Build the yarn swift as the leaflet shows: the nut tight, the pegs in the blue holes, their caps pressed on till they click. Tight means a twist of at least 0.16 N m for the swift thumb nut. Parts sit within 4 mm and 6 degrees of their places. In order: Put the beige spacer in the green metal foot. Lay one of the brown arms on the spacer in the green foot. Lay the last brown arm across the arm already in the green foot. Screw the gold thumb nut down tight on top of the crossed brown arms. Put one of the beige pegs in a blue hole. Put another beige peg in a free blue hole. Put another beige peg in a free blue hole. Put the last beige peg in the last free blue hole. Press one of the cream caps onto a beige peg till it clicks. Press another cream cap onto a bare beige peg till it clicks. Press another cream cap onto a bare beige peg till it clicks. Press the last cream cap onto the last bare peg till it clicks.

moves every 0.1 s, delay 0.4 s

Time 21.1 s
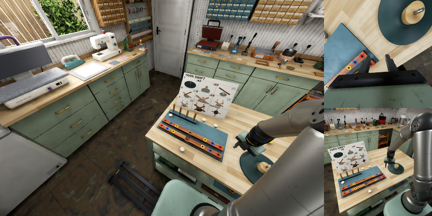C547 R610655313500600500536500407043e569528270

R460503518500517500500
R460504518500517500500
R461504518501518500500
R460505518501518500500
R460506518500518501500
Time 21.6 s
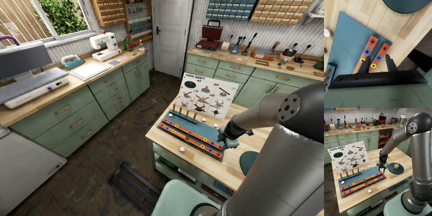C547 R587657323500600500503500400043e559528274

R461508518500518501500
R464511516500517500500
R471516512500514500500
R481518508501510500500
R492515504501506500500
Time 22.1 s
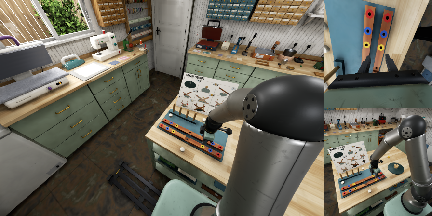C547 R565660332500600500470500405043e548530279

R498511501
R500507500
hold
hold
hold
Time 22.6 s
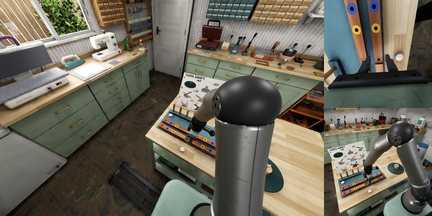C547 R552668338501600500448500414043e540536288

R500506500
R500513500
R501517500
R500518500
R500514500
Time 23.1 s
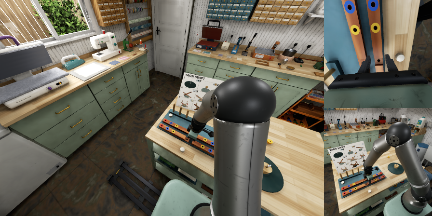C547 R552671338500600500449500414043e540537289

R500509500
hold
R500501500
R500500500500500501460
R500500500500500501460
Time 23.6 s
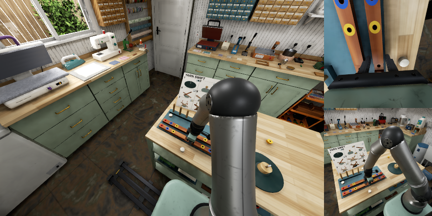C547 R552678338500600500449500414043e540541295

R500500500500500500470
hold
hold
hold
R500493500
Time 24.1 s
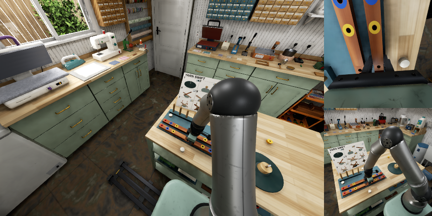C547 R552679338500600500449500414029e541541295

R501485500500499500500
R506474497
R515465494500499500500
R527465488500499500500
R538471483500498500500
R544479480
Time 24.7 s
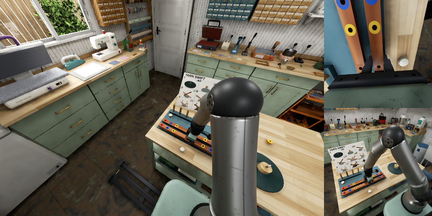C547 R552676338500600500449500414030e540539293

R546484480500499500500
R548489479499498500500
R549492478499498500500
R549493478500498500500
R548493478
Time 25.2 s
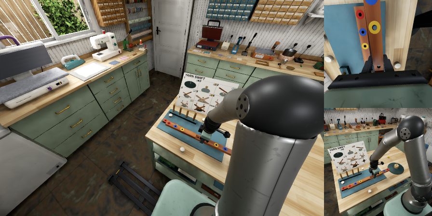C547 R571659330500600501452500412030e550529277

R549493479500499500500
R549493479500498500500
R548494478
R548494478500499499500
R549493478500498499500
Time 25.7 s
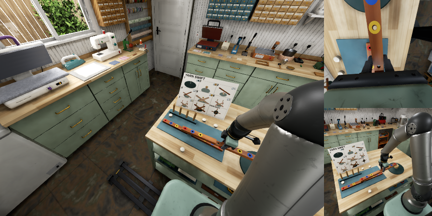C547 R595655319500600500455500411030e559528273

R549493479500498500500
R549494479500498500500
R549495479
R548497478500499499500
R547501479500498500500
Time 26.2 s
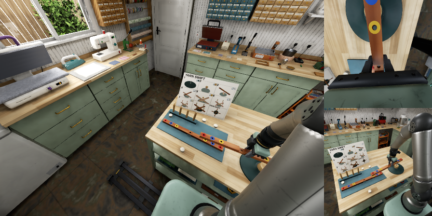C547 R625651306500600500459500409030e572529271

R538508483
R525514488500499500500
R512515495
R504511499
R500506500
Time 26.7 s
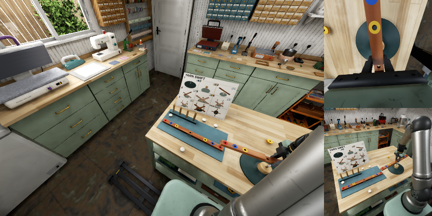C547 R651650295499600500462500408030e586535272

hold
hold
hold
R499503500
R499506500
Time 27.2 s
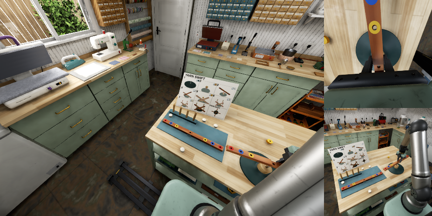C547 R656656293500600500463500407030e591538274

R500508500
R500508500
R500508500
R500507501
R500507501
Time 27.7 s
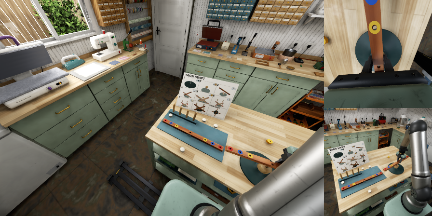C547 R656658293500600500462500407030e591539274

R500507500
R500507499
R500508500
R500508500
R500507500
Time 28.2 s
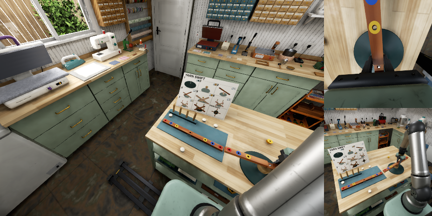C547 R656663293500600500463500407030e594541276

R500505500
R500503500
hold
hold
R499500500500500500516
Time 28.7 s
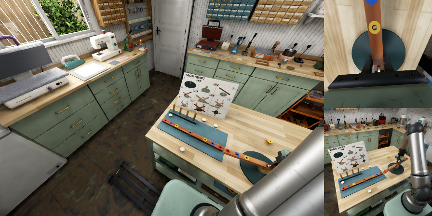C547 R656667293500600500463500407030e595543277

hold
R500500500
hold
hold
hold
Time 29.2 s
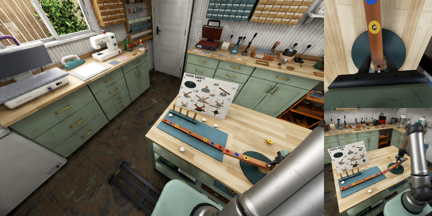C547 R656667293500600500462500407046e596543277

R500495500
R500488500
R500480500
R498475501500500500509
R488476507
R476480514500501500500
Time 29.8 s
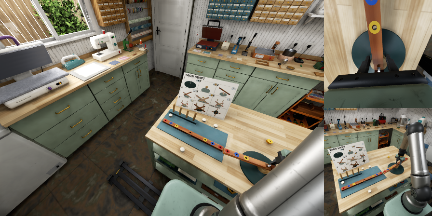C547 R656665293500600500463500407046e594542277

R466487521499502500500
R459493525499502500500
R456498527500502500500
R456500527500502500500
R456501526500502501500
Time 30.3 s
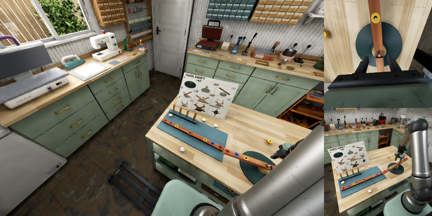C547 R649654297500600500461500408055e586536274

R455502527500502501500
R456502527500502500500
R456502527500502500500
R456502527
R456502527500502500500
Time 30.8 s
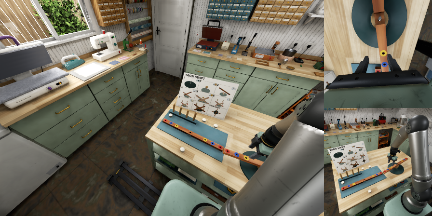C547 R625653311500600500458500409055e572531275

R456502527
R456502526501502500500
R456502526501502501500
R456503527500502501500
R456504527500502500500
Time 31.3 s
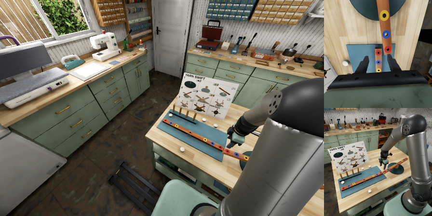C547 R598654328500600500454500411055e559530279

R456506526500502500500
R458511526
R461517524500502500500
R471522517
R484524510
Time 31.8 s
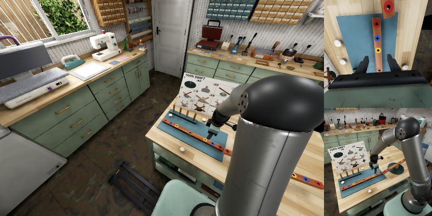C547 R573657342500600500451500413055e548533284

R494520504
R498513501
R500506500
hold
hold
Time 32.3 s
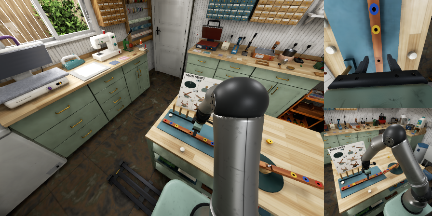C547 R560667350500600499449500414055e542539293

hold
R500507500
R500514500500501500500
R500518500
R500518500
R500514500
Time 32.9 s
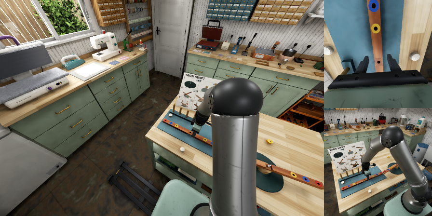C547 R560669350500600500449500414055e542541296

R500509500
R500504500
hold
hold
R500500500500500500460
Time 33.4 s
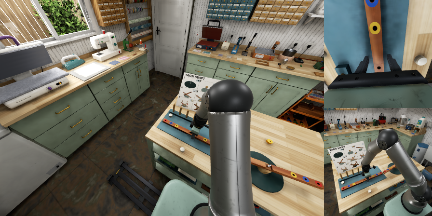C547 R560678350500600500449500414055e542545300

R500500500500500500460
R500500500500500500460
R500500500500500500471
hold
hold
hold
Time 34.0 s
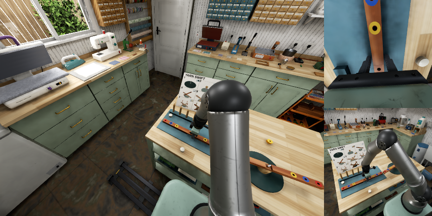C547 R560679350500600500448500414029e543546301

hold
R500494500
R501486500500498500500
R502476499500493500500
R506468496500488500500
R513465493500484501500
R521467489500483501500
R528472486500483500500
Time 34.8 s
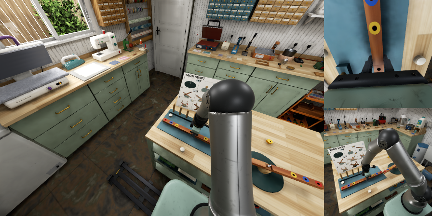C547 R560675350500600500451500413030e542544299

R532478483500482500500
R535485481500482500500
R536489481500483500500
R537492481500483500500
R538495480500483500500
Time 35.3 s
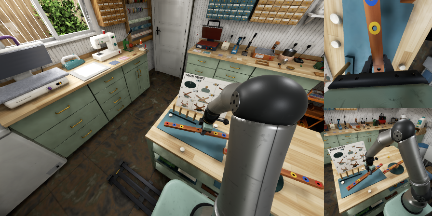C547 R571658344500600500480500402030e549534286

R537496480500482500500
R537496480500482500500
R538496480500483500500
R538497481500483500500
R537497481500482499500
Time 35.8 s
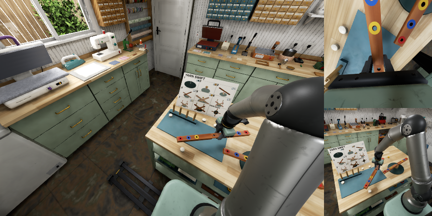C547 R593653333500600500518501402030e561530277

R538496480499482499500
R538496480499483500500
R538497480500483500500
R537497480500482500500
R537497479500482500500
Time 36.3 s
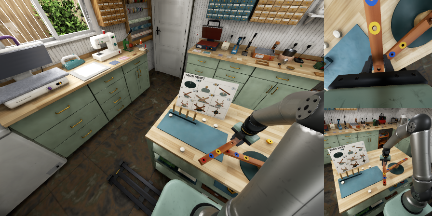C547 R614651322500600500551500414030e571530273

R538498480500483500500
R538499480500483500500
R538501480500482500500
R536505481500483500500
R528510486500486499500
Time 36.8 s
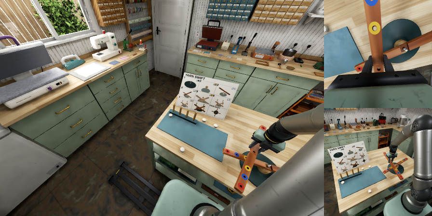C547 R633650312500600500575500433030e579531270

R518515490500489499500
R508514495500494500500
R503511499
R500506500
hold
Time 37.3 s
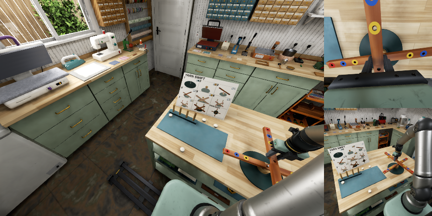C547 R651653303500600500591500459030e591535267

hold
R500502500
R500505500
R500508500
R500509500
R500510500
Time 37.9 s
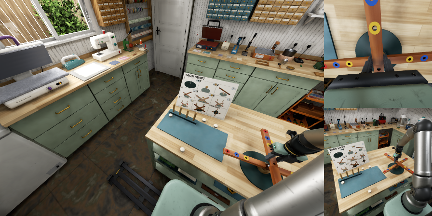C547 R652657302500600500593500462030e595538268

R500509500
R500506500
R499505500
R499504500
R500503500
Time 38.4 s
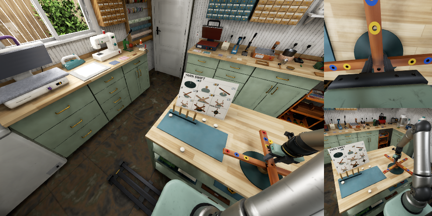C547 R652662302500600500593500462030e597540269

R500503500
R500503500
hold
hold
R501501500
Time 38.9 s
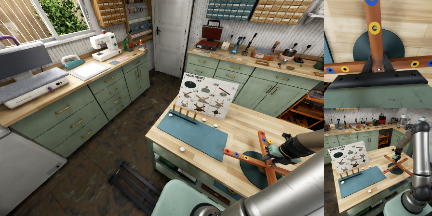C547 R652665302500600500593500462030e598541270

R501499500
hold
R500500500
R500502500
hold
R501501499
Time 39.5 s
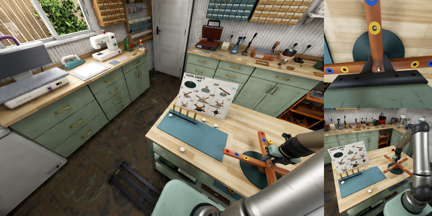C547 R652665303500600500593501462030e598541270

hold
hold
R501502500
R501504500
R501504500
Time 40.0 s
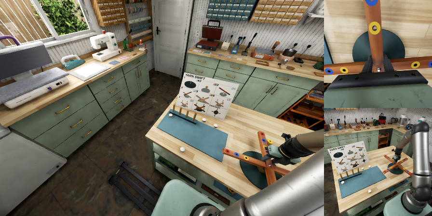C547 R653665302499600500592501462030e599541270

hold
hold
hold
R501501499500499500516
hold
hold
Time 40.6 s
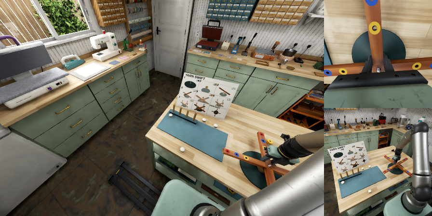C547 R653667303499600500592501462030e600542271

R499500501
hold
hold
hold
R500495500
R500488500
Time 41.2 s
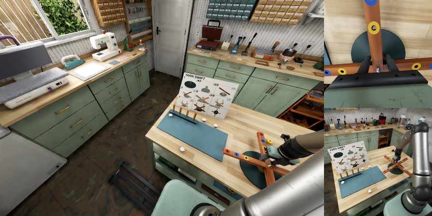C547 R653667302500600500593501463046e600542271

R500480500
R501475501500499499510
R506477506500495500500
R514483512500490500500
R521491519499486500500
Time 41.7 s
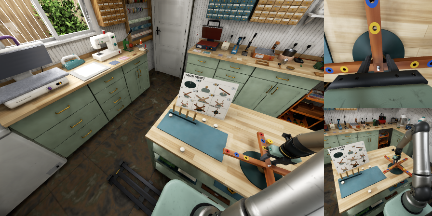C547 R653664302499600500593501463046e599541270

R524496524500483500500
R527500526500483500500
R528502525500483500500
R527503526500483500500
R527504525500483499500
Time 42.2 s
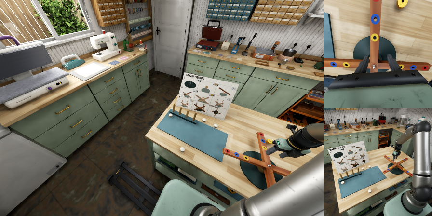C547 R659654309500600500598500479056e598540269

R527506525501484499500
R526507526501484500500
R526509525500483500500
R525511524500483500500
R524515522500484499500
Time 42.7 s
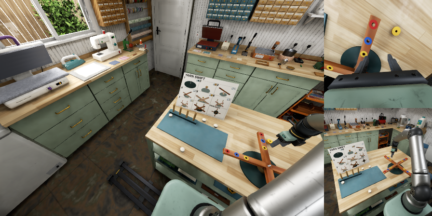C547 R674656323500600500599500512056e609552275

R522520520501484499500
R514522514501486500500
R508522507500490500500
R503517503500495499500
R501512501
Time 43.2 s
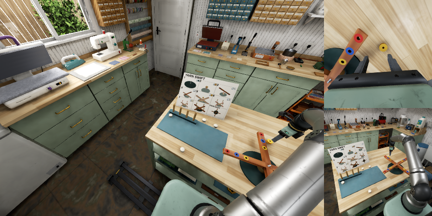C547 R688662336500600500591500542056e620572283

R500505500
R500502500
hold
hold
R500506500
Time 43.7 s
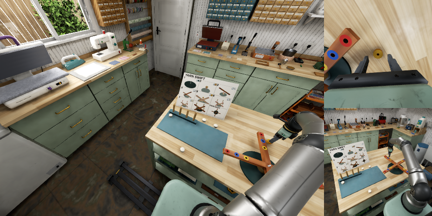C547 R691671339500600500585500553056e624584286

R500513500
R500518500
R500517500
R500513500
R500508500
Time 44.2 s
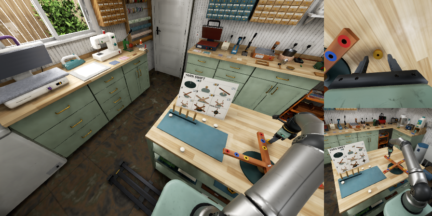C547 R691674339500600500585500553056e624585286

R500504500
hold
hold
R500499500500500500460
R500500500500500500460
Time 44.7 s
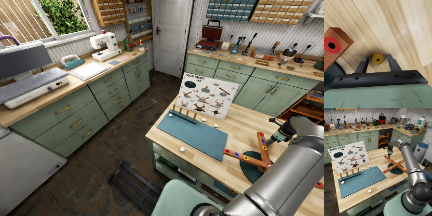C547 R691680339500600500585500553056e625589287

R500500500500500500460
R500500500500500500490
R500500500500500500490
R500500500500500500490
hold
